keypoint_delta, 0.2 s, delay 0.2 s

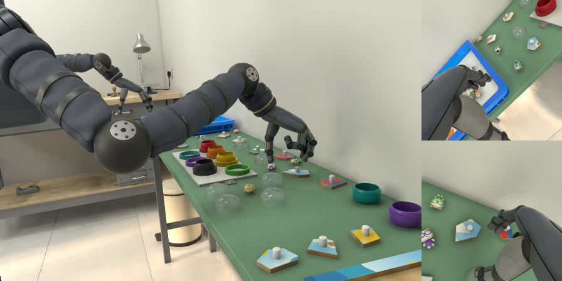R 168 237 804, -1 100 10, 100 0 4, 65, tips 15 7 125, 24 87 126, 7 87 125, -10 40 66, -21 39 60. L -315 166 1362, 0 100 0, -100 0 -9, 96, tips 15 12 123, 21 -106 124, 4 -106 125, -13 -107 122, -28 -104 102. Base. Camera 301, -2 22 97, 100 8 0

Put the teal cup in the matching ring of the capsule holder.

R549496437507499533510498479t500499500i500501500m500500500l500500500 L500500500
